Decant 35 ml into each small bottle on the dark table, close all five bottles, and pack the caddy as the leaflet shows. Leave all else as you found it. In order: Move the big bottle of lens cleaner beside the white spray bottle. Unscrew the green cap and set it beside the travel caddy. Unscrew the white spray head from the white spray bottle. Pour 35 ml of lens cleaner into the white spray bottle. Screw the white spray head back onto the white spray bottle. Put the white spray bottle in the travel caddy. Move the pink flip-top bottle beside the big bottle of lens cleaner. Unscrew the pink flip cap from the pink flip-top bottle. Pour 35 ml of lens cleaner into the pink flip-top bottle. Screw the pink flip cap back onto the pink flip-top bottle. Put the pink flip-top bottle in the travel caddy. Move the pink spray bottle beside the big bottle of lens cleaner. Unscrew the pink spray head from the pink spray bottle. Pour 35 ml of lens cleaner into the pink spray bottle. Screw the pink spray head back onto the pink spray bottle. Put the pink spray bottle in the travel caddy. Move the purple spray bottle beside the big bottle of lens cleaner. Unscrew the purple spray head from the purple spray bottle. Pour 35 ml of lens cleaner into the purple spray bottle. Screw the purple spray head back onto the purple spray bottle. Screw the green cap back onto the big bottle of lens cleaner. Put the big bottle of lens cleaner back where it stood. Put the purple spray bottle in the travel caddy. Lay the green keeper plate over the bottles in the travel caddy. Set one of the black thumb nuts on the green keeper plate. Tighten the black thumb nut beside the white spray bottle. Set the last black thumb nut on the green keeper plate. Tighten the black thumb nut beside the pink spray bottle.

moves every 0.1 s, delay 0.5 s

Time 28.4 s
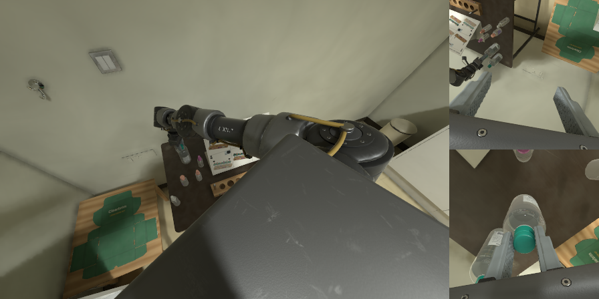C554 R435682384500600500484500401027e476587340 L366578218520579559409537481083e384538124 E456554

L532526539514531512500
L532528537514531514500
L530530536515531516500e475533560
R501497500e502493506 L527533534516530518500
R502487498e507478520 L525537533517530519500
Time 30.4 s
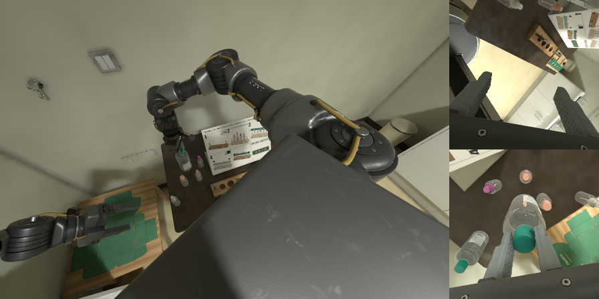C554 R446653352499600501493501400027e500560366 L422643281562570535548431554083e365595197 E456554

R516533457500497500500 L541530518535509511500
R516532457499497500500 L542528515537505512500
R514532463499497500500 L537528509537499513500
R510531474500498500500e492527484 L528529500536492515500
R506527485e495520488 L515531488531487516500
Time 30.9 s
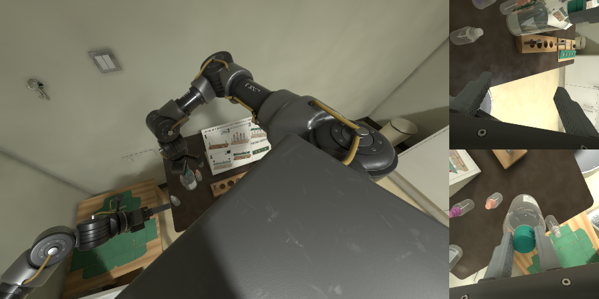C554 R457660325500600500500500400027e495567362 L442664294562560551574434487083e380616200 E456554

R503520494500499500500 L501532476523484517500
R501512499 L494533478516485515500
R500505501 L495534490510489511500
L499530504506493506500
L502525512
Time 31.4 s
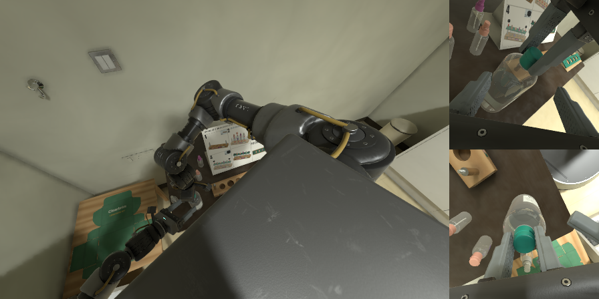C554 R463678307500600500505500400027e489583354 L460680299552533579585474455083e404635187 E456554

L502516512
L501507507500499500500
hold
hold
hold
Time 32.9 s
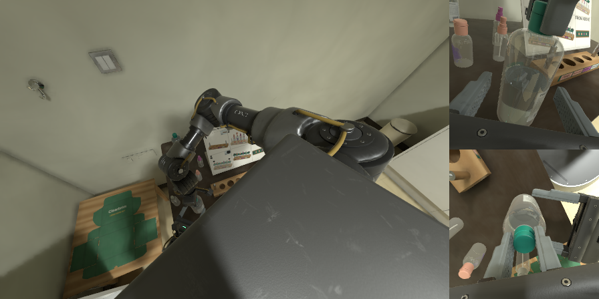C554 R463682307500600500506500400027e490585354 L463701306530522593595500470083e426644195 E456554

hold
L500500501
hold
hold
hold
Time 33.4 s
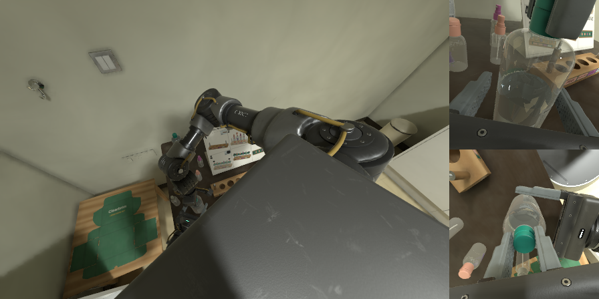C554 R463682307500600500506500400027e490585354 L465702311530522593595500470083e429644201 E456554

R500500500500478500500
R500499500500457500500
R501499500500445500500e491489498
R501499500501443500500 Le494498504
R501499500500444500500
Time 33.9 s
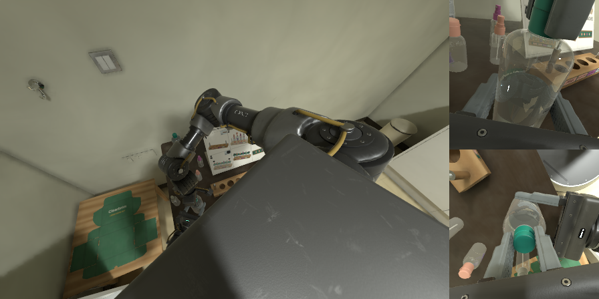C554 R463682307500600500506500400027e490585354 L465702311530522593595500470062e429644201 E456554

R500499500500445500500
R500499500500445500500e490488496
R501499499500446500500
R500499499500446500500e497498498
R500499499500446500500
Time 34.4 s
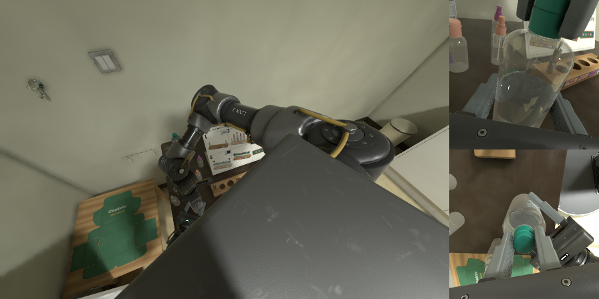C554 R463682307500600500574500433027e487580353 L465702311530521593595500470062e428644201 E456554

R501499500500446500500e502502501
R501499500499446500500
R501499500499445500500e500499500
R501500500500445500500e502502501
R501499499500446500500
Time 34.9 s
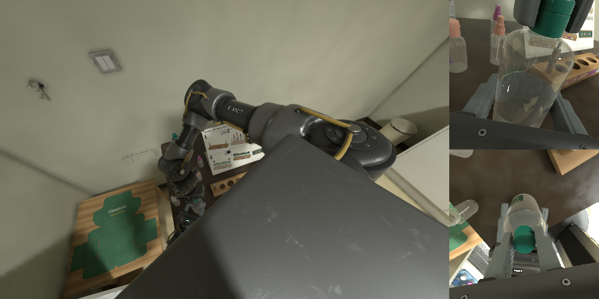C554 R463682307500600500599500514027e484577352 L465702311530521593595500470062e428644202 E456554

R501499500499446499500e501500500
R501500500499446499500
R501499500499446500500e500499500
R501499500500446500500e503504501
R501499500500445499500
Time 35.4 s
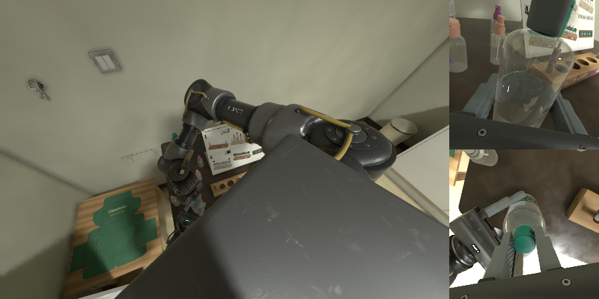C554 R463682307500600500535500594027e484576352 L465702311530522593595500470062e428644201 E456554

R501499500499446499500e500499500
R501499500499446499500e501501500
R501499500500446499500
R501499500500445499500e500500500
R501499500500445499500
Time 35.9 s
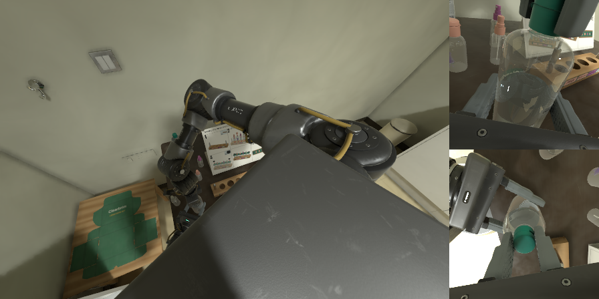C554 R463682307500600501443499582027e484576352 L465702311530522593595500470062e428644201 E456554

R501500500500449499510
R501500500500467499500
R500500500500487499500
hold
R499500501500504500500
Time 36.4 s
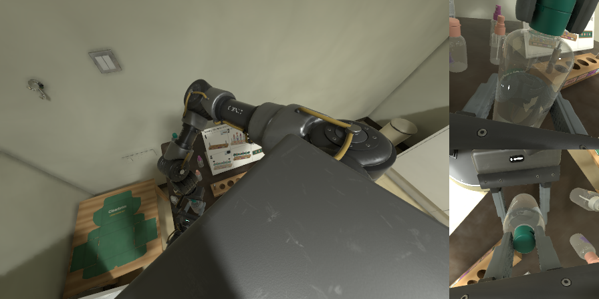C554 R463681307500600500400500499027e484576352 L465702311530522593595500470062e428644202 E456554

R500500500500522500500
R500500500500542500500
R500500500500553500500
R500500500500555500500
R500500500500555500500
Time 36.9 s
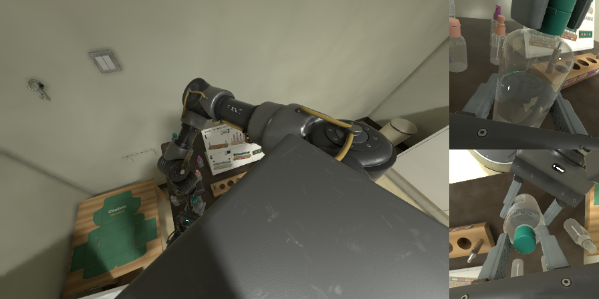C554 R463682306500600500408500461037e482575352 L465702311530522593595500470062e428644202 E456554

R500500500500554500500
R500500500500554500500
R500501500500555500500e505508500
R500500500500554500500
R500500500500554500500
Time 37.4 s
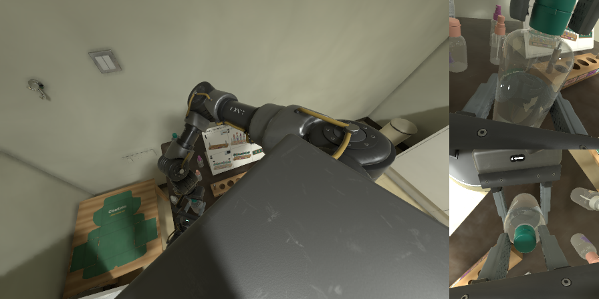C554 R463681307500600500404500528037e486579353 L465702311530522593595500470062e428644201 E456554

R500500500500554500500
R500500500500555500500
R500500500500555499500
R500500500500555499500e499500499
R500500500501555500500
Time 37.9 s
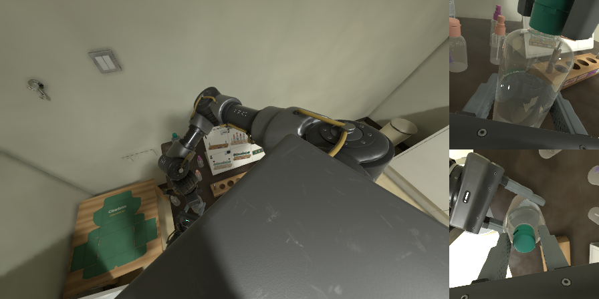C554 R463682307500600500470500595037e490584354 L465702311530522593595500470062e428644201 E456554

R499500500501551500500e500502499
R500501499500533500500
R500500500500513500500
hold
R500500500500500500480
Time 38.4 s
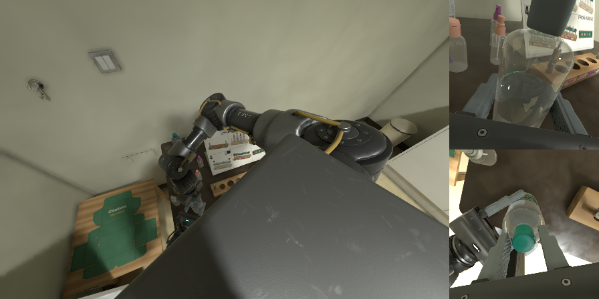C554 R463682307500600499562501578037e493589354 L465702311530522593595500470062e428644201 E456554

hold
hold
hold
hold
hold
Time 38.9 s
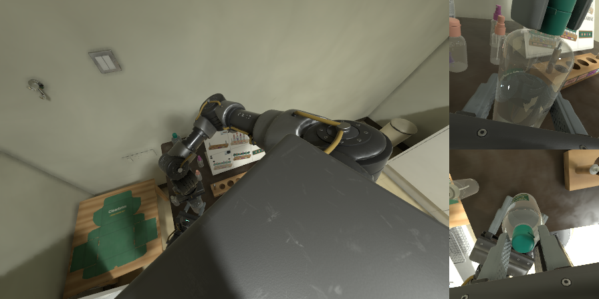C554 R463682306500600500592500540037e493589354 L465702311530522593595500470062e428644202 E456554

R500499501500478500500
R500499500500456500500
R500499500500446500500
R500499500500446500500e490487499
R500499500500446500500
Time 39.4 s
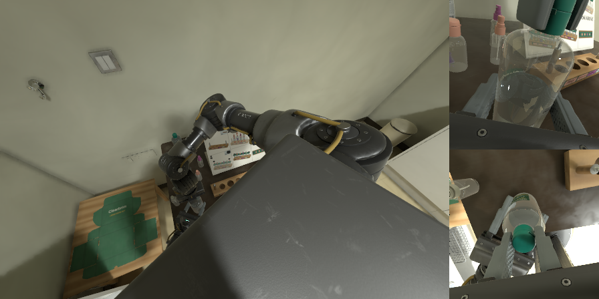C554 R463682306500600500592500539027e493590354 L465702311530522593595500470062e428644202 E456554

R500498500500445500500
R500498500500445500500
R500498500500445500500
R500498499500444500500
R500498499500445500500
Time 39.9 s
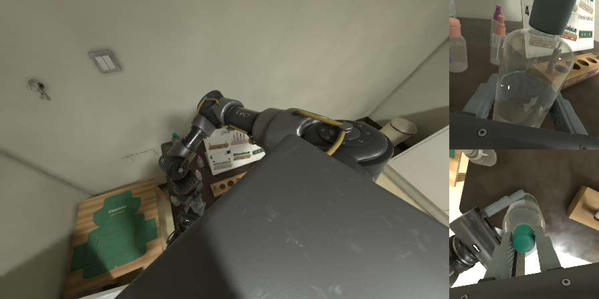C554 R463682307500600500546501589027e491586354 L465702311530522593595500470062e428644201 E456554

R500497499500445500500e489485497
R500497499500445500500
R500497499500445500500
R500497499499445499500e499497500
R501497499499445499500
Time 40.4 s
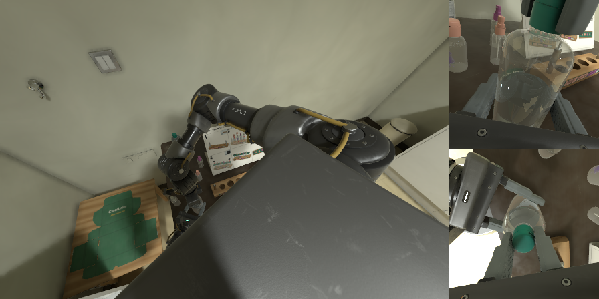C554 R463681307500600500443500582027e486580353 L465702311530521593595500470062e428644201 E456554

R501497500499449500500
R501498500499467500500
R500500499500487500500
hold
R501500500
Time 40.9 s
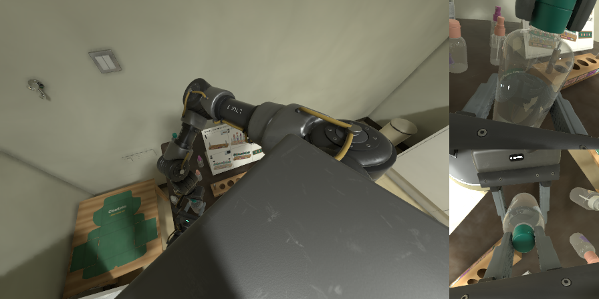C554 R463681307500600501400500499027e483575352 L465702311530521593595500470062e428644201 E456554

R501499500500502499500 L499501501499500500521
R501496500500514499500
R501491500500527500500
R501485500500534500500
R502481500500535500500 L501499500
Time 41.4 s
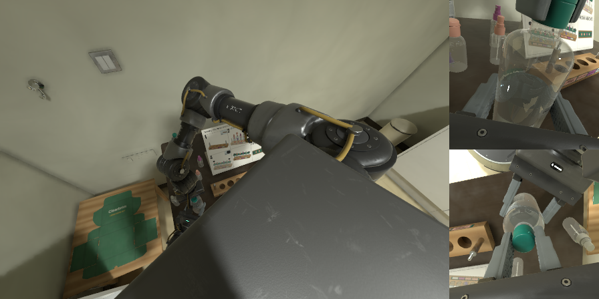C554 R463680307500600500408500460027e482574352 L465702311530522593595500470062e428644201 E456554

R508484500500535500500
R517493500500535500500 L500499498
R528504499500539500500 L497497490
R536513500500546500500 L494495479
R536520499500550500500e524526507 L489494467
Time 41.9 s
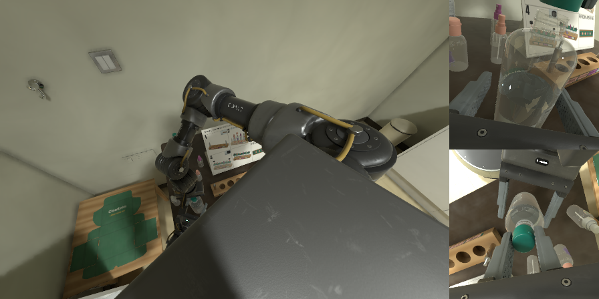C554 R463676306500600500400500496027e484572354 L465702311530522593595500470083e428644201 E456554

R532526499500551500500e525529505 L487492462501500500470
R526532498500551500500e527533502 L481494469
R522537499500551500500e530536500 L474499483
R521539500500551500500 L465505500500500500500
R521539501500551500500 L458510511
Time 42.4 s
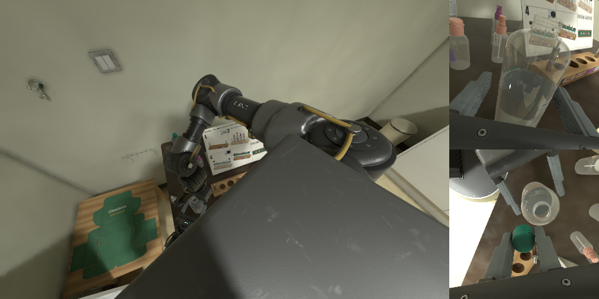C554 R474675306500600500417500556027e491576357 L463701307530522593595500470083e425643197 E456554

R520539500500551500500 L454510515
R519539500501549501500 L456510514
R515538500501541501500 L464508511
R509535500500531501500 L475506508
R503527499500519500500e511515492 L487503504
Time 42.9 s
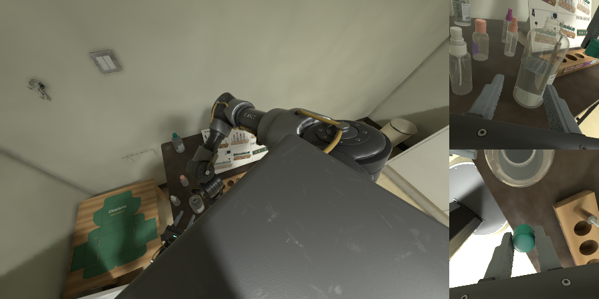C554 R487692306500600500495500600027e505594359 L452700296530522593595500470053e416641187 E456554

R501517500500509500500e503508494
R499508499e500503497
R500502500e501501500
Re500500501 L501500500
hold
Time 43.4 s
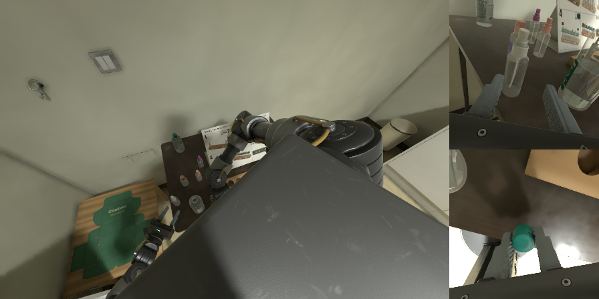C554 R496712306500600500567500575027e522610354 L432704302530522593595500470053e410638195 E456554

R500500500500500500518
hold
hold
hold
R500498500
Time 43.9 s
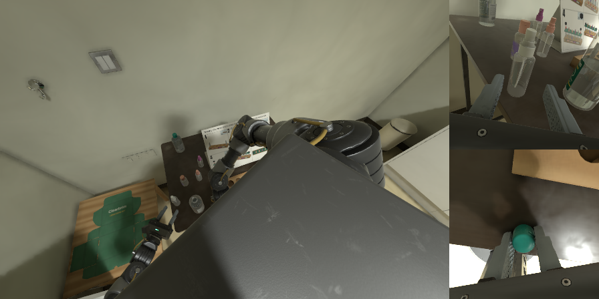C554 R496716306500600500572500569027e523612353 L431704302530522593595500470053e410638196 E456554

R500488500
R499476500500501500507
R496462501
R493453500500500500500
R487447501e475471512
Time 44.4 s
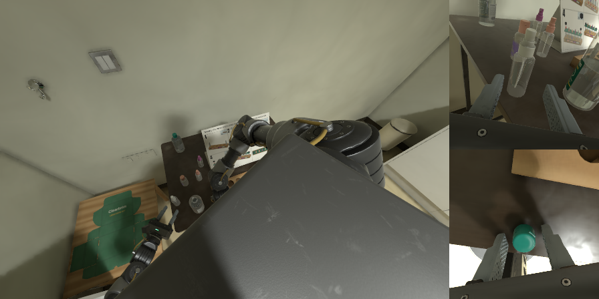C554 R496717306500600500572500569045e523612353 L431704302530522593595500470053e410638196 E456554

R483447502e467467510
R478448503e462463508
R475451503e457456505
R468455503e455452502
R461463504e456450497
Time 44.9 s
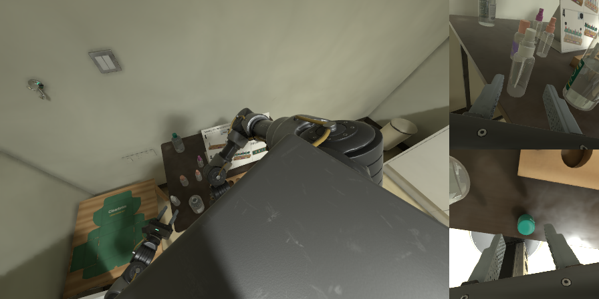C554 R494699306499600500573501568052e518602358 L431704302530522593595500470053e410638196 E456554

R453473505e462459493
R448484506e470473490
R446495506
R446504506
R447513506
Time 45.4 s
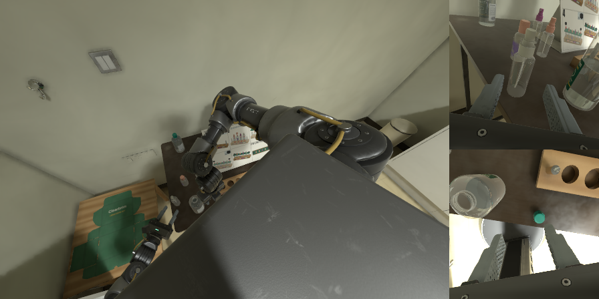C554 R481674307499600500573501569052e498580361 L431704302530522593595500470053e410638196 E456554

R449520505
R455528505
R462532504
R472530504
R482522502
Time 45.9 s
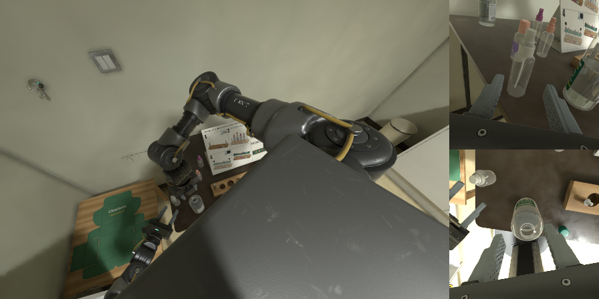C554 R457669310500600500573500569052e486573356 L431704302530522593595500470053e410638196 E456554

R492513501
R498505501
hold
hold
R500508499
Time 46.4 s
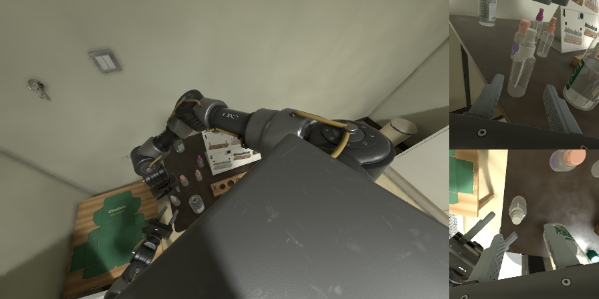C554 R435683313501600499573500569052e476581344 L431704302530522593595500470053e410638196 E456554

R500516498
R501522498
R500522500
R500519500
R500514500
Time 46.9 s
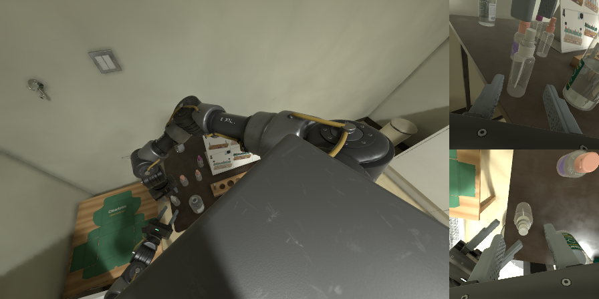C554 R432687313500600500573500569052e475584341 L431704302530522593595500470053e410638196 E456554

hold
hold
R500500500
R500500500500500500460
hold
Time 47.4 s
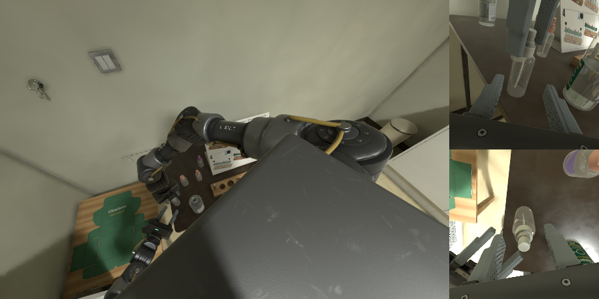C554 R432696313500600500573500569052e475589337 L431704302530522593595500470053e410638196 E456554

hold
hold
hold
hold
hold
hold
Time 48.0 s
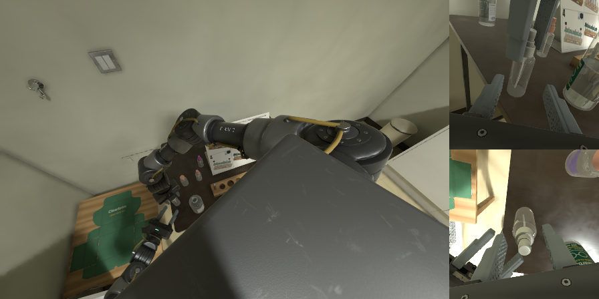C554 R432697312500600500573500569041e475591336 L431704302530522593595500470053e410638196 E456554

R501496500500513500500
R501492500500528500500
R500489500500539500500
R500487500500545500500
R501487501500549500500
R502490501500550500500
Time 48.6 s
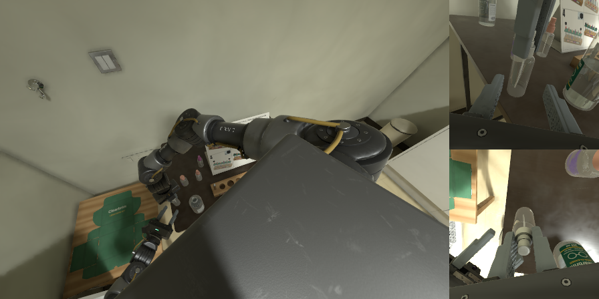C554 R433697313500600500577500564021e476591337 L431704302530522593595500470053e410638196 E456554

R503495502500550499500
R503498503500550499500
R504500505500549500500
R505500505500549500500e509510501
R504502504500550500500e505503502
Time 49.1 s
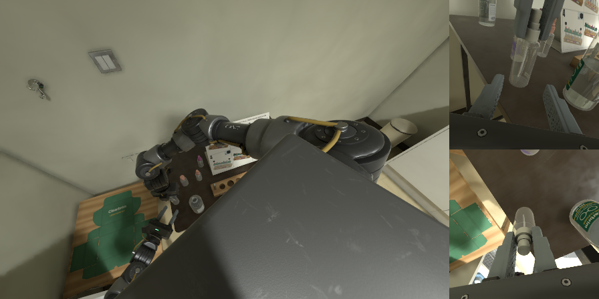C554 R433691313499600500599501489021e480595340 L431704302530522593595500470053e410638196 E456554

R503503503500550500500e503504500
R502507502500550500500
R501510501500549500500 L500500502
R500512500500548500500 L503502510
R500511499500543500500 L507505521
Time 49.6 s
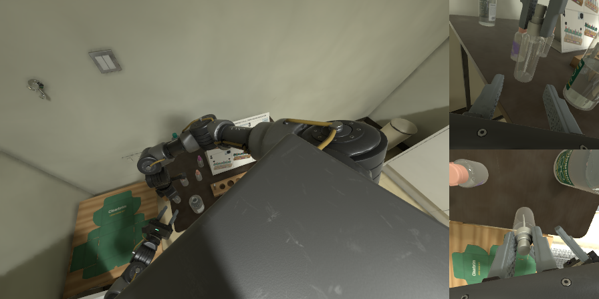C554 R435691315500600500554500416021e485600340 L431704302530522593595500470053e410638196 E456554

R501510500500532500500 L510507529
R501508501500520500500 L511508533
R500505500500509500500 L510507530
L508505523500500500469
L504503513
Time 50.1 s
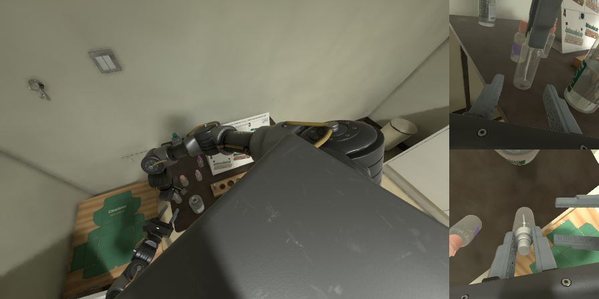C554 R435695316500600500478500402021e488605338 L432705305530522593595500470053e411638198 E456554

hold
hold
hold
hold
hold
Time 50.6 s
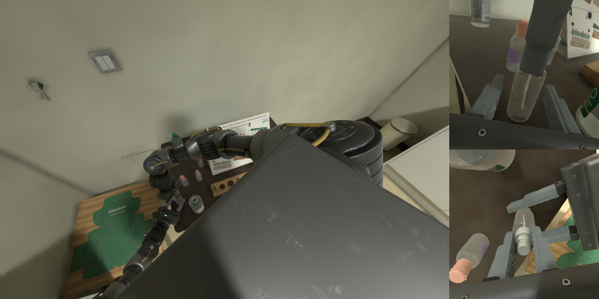C554 R435698315500600500454500411021e488609335 L436708319530521593595500469044e420639215 E456554

hold
R500500500500479500500
R500500500500457500500e493488506
R501500500500446500500
R501500500500445500500
R501500500500446499500
R501500500500447499500
